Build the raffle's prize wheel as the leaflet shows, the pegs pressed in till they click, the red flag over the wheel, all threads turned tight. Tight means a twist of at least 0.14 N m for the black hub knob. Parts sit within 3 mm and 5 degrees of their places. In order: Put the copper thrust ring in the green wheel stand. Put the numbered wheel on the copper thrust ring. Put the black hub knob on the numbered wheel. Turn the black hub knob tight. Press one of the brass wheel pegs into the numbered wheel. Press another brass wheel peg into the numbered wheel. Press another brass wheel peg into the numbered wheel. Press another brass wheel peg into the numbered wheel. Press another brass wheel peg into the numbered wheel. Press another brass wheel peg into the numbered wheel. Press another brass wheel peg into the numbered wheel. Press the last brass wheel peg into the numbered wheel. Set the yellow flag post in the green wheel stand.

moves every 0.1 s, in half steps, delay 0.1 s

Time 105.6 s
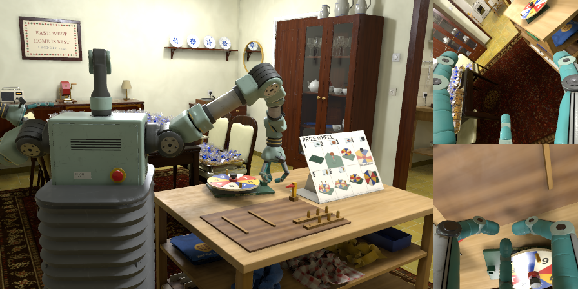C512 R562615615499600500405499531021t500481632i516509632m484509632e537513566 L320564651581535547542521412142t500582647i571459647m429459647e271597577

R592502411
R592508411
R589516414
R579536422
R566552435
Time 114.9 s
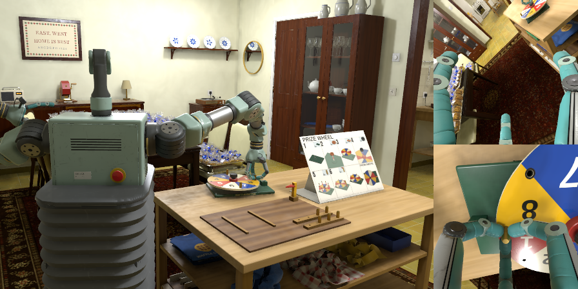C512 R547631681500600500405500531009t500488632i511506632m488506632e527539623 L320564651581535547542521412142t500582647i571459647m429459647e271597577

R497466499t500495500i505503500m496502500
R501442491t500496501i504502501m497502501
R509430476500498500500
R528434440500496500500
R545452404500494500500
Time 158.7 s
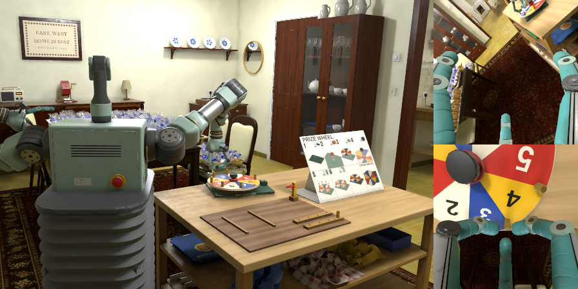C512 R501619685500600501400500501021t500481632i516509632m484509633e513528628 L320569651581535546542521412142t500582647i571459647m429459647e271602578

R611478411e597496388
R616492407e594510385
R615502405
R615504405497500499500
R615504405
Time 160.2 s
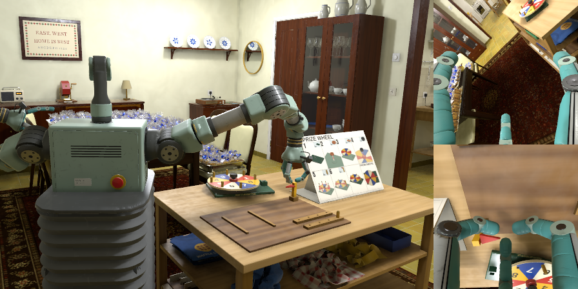C512 R581615619499600501400499501021t500481632i517509633m484509633e544530567 L320569651581535547542521412142t500582647i571459647m429459647e271602578

R618502407
R616508407
R610516409
R593534419
R571552435
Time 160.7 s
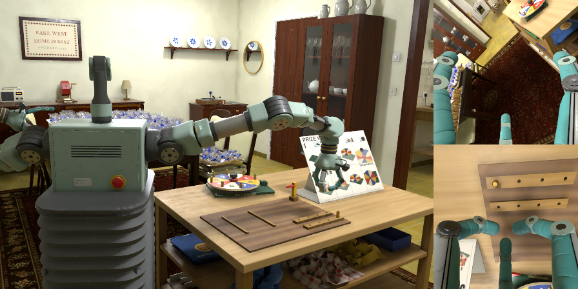C512 R608616597499600501400499502021t500481632i517509633m484509633e547538564 L320569651581535547542521412142t500582647i571459647m429459647e271602578

R541564460
R519564481
R502552495
R496536499497500499500
R494520500
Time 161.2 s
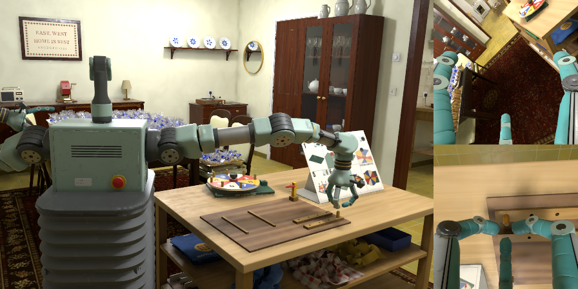C512 R617629590499600500400499501021t500481632i517509633m484509633e551552567 L320569651581535547542521412142t500582647i571459647m429459647e271602578

hold
hold
hold
R487512500
R487522500
R487530500
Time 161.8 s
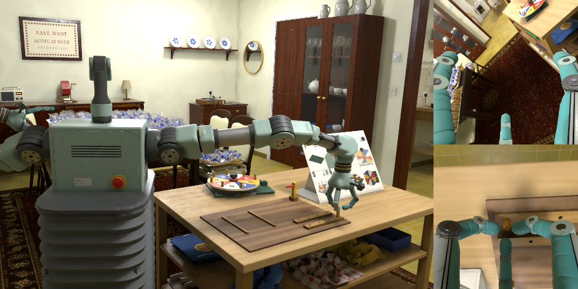C512 R617631590500600500400500501021t500481632i517509633m484509633e551554568 L320569651581535547542521412142t500582647i571459647m429459647e271602578

R491532499t500504500i496498500m504498500
R491526499500500500500t500505500i495498500m505497500
R492518501i495498500
Rt500504500i495497499m505497499
R490504501t500504501i495497500m505497500
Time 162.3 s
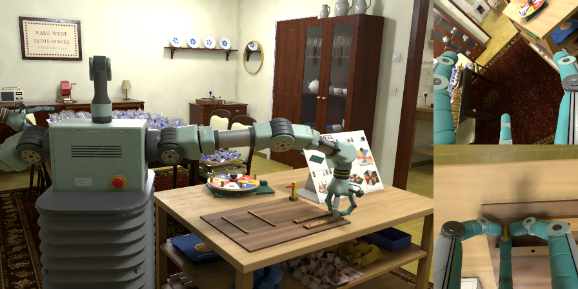C512 R617637590500600500400500501012t500486632i512507633m488507633e551557568 L320569651581535547542521412142t500582647i571459647m429459647e271602578

Rt500499500i499499499m501500499
Rt500506495i491494492m509495492
Rt500513489i482490483m518490483
R492500501t500518486i477487477m523487477
R492488501
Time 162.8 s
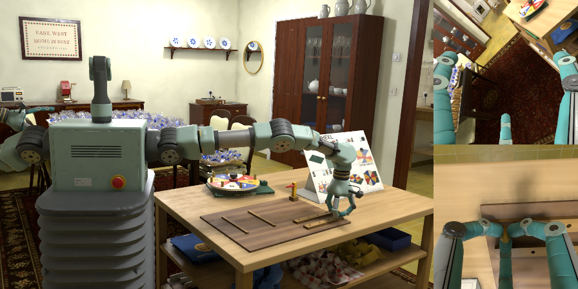C512 R616638590500600500400500501007t500488631i510505632m491505631e551557568 L320569651581535547542521412142t500582647i571459647m429459647e271602578

R492474501t500516487m521487479
R492450501i476489478
R488432502
R474412517
R454408539
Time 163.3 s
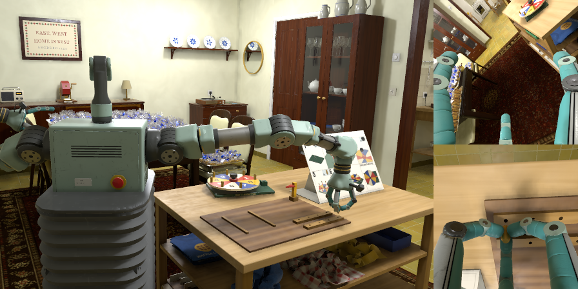C512 R616630590500600500400500501006t500488631i511505632m492506631e551552567 L320569651581535547542521412142t500582647i571459647m429459647e271602578

R432424561
R415450578e485452488
R406476589e488466496
R404492595502500499500
R403500593m520486479
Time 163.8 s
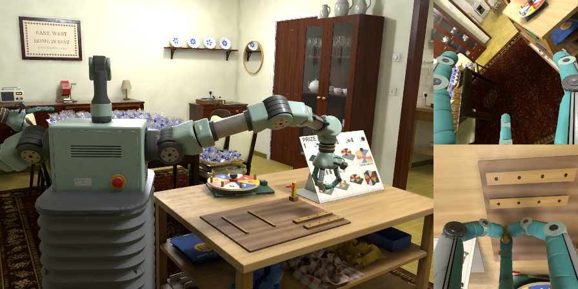C512 R602615604500600500400500501006t500488631i511505632m492506631e547537564 L320569651581535547542521412142t500582647i571459647m429459647e271602578

R401502593
R401500593
R401500593
R403502593
R403502593
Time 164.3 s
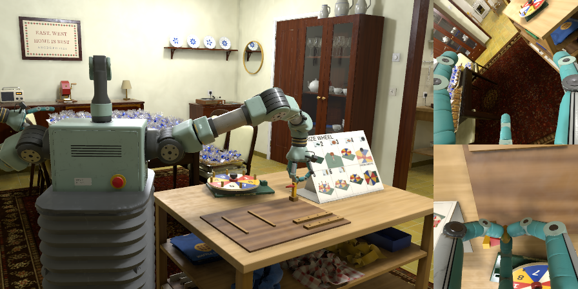C512 R581615625501600500400501501006t500488631i511505632m492506631e544532570 L320569651581535547542521412142t500582647i571459647m429459647e271602578

R403502593
R403500593
R403504593
R405506592
R410516588i476490478m520485479
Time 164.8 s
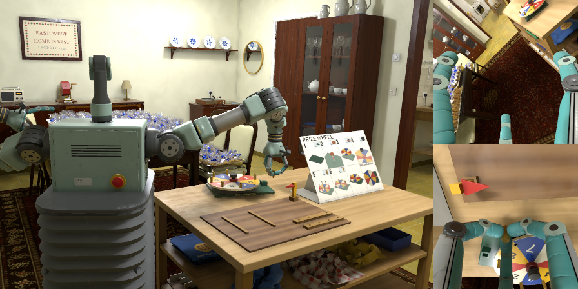C512 R560615646501600500400501501006t500488631i511505632m492506631e543532583 L320569651581535547542521412142t500582647i571459647m429459647e271602578

R420526580
R444540557
R467550534
R486548515
R496536506
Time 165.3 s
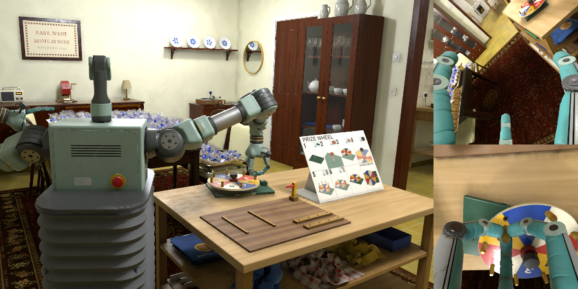C512 R544622661501600499400501501006t500488631i511505632m491506632e539534599 L320569651581535547542521412142t500582647i571459647m429459647e271602578

R498520501
hold
R497504503
R497502503
hold
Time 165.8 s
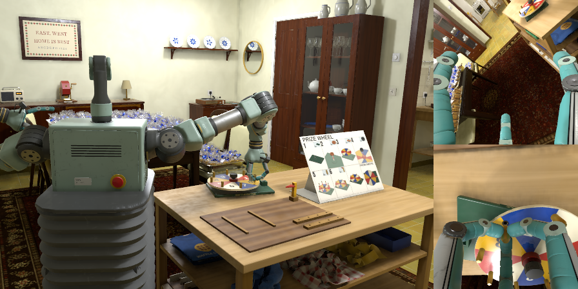C512 R544626661500600500400500501006t500488631i511505632m491506632e539537600 L320569651581535547542521412142t500582647i571459647m429459647e271602578

Ri475491478m519484479
hold
R499502503
hold
hold
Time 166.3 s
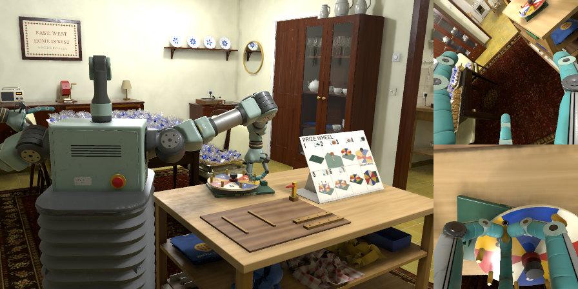C512 R544626662500600500400500501006t500488631i510505632m491506632e539537600 L320569651581535547542521412142t500582647i571459647m429459647e271602578

R499502503
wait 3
R496506501
R496510501
R496512501
R496512501
R496512501
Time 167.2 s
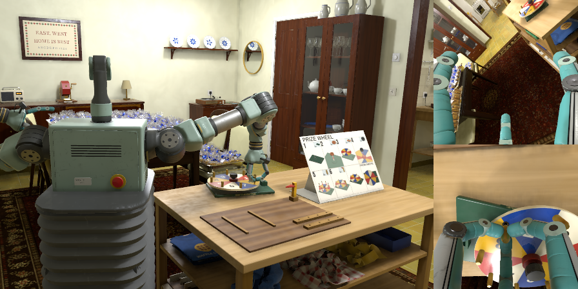C512 R544627662500600500400500501006t500488631i510505632m491506632e539537600 L320569651581535547542521412142t500582647i571459647m429459647e271602578

R496514501
R499516503
R499518503
R499522503
R498524501
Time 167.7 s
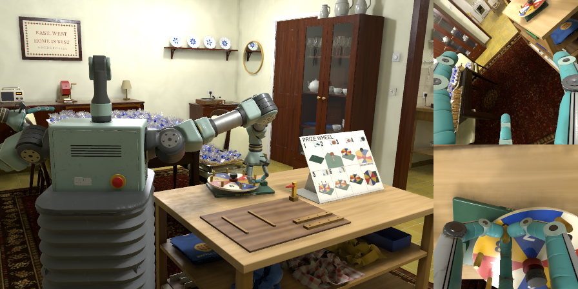C512 R544630662500600500400500501006t500488631i510505632m491505632e539539601 L320569651581535547542521412142t500582647i571459647m429459647e271602578

R498526501
R498528501
Ri475492478m519484479
Ri477488478m522487478
hold
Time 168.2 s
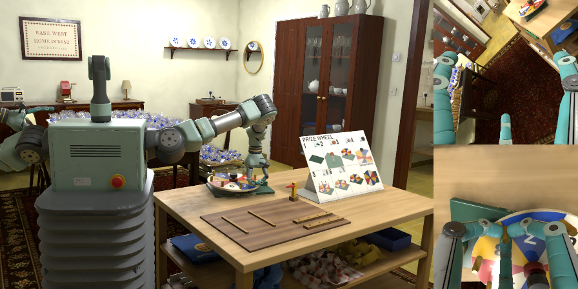C512 R544632662501600501400501501006t500488631i510505631m491505631e539540602 L320569651581535547542521412142t500582647i571459647m429459647e271602578

hold
R500510500
R499502498t500513491i482491485m517490485
R498496501t500505498i493496496m507496496
R498494501t500499500i501500500m499500500
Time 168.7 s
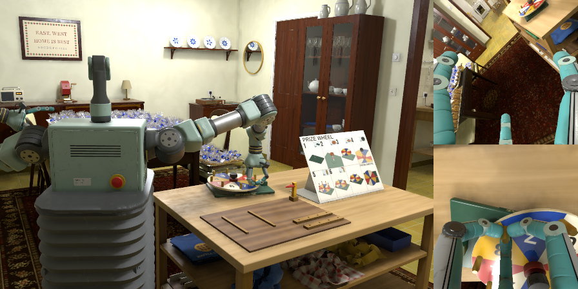C512 R544632662500600501400500501006t500488631i511505631m491505631e539540602 L320569651581535547542521412142t500582647i571459647m429459647e271602578

Rt500498500i502501500m498501500
R497494499t500500499i499500499m500500499
R498480501t500499499i500500499m500500499
R500462500t500494500i505503500m494503500
R511440496499490498500t500484501i514509500m485508500
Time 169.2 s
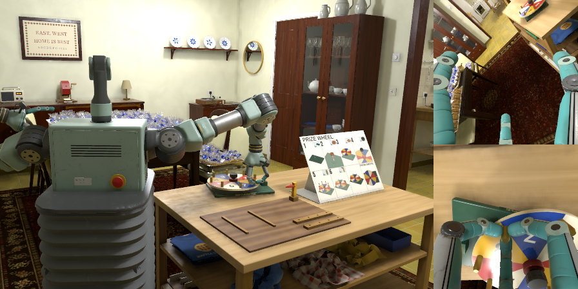C512 R544630661500600500400500501010t500486631i512505632m490507632e539538601 L320569651581535547542521412142t500582647i571459647m429459647e271602578

R527428486499480496500t500488502i513509501m485508501
R560436471500468494500t500493501i508506501m491505501
R589454457500462494500i502502501
R609478448502458493500
R615494446501458491500
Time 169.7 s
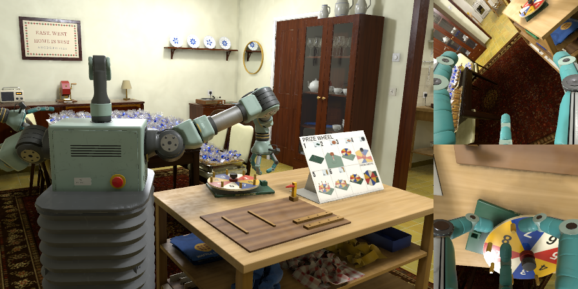C512 R554616657503600501401503484040t500472633i524514632m476514632e540533592 L320569651581535547542521412142t500582647i571459647m429459647e271602578

R609502448501460491500
R599506451499462492500
R583508459500468494500
R567514466500474494500
R543516479501482496500
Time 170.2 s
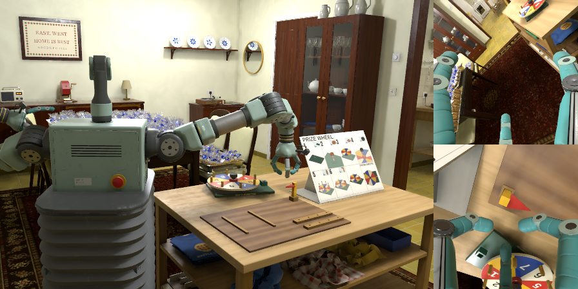C512 R578615644507600504411508455040t500472633i524514633m476514632e545536582 L320569651581535547542521412142t500582647i571459647m429459647e271602578

R526518489501488497500
R509514497
hold
R496502501499500498500
hold
